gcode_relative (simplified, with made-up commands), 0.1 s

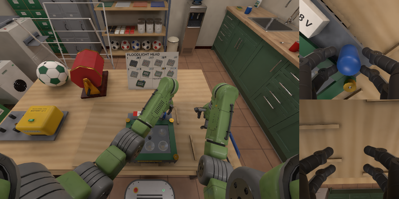R 445 -316 147, 0 0 -100, 100 -1 0, 52, tips 18 -34 147, 18 33 147, -18 34 147, -18 -34 147. L 512 -88 122, 0 0 -100, 71 -71 0, 42, tips 19 29 146, 18 -29 146, -18 -28 146, -18 28 146. Base. Head 0 52. Camera 109 -2 784, 62 0 -79, 0 -100 0

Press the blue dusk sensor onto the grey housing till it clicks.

T1 G91 G1 X0.0 Y0.0 Z0.0 A0.0 B0.0 C0.0 S51.9
T2 G91 G1 X0.1 Y-0.1 Z0.6 A0.0 B0.0 C0.0 S41.9
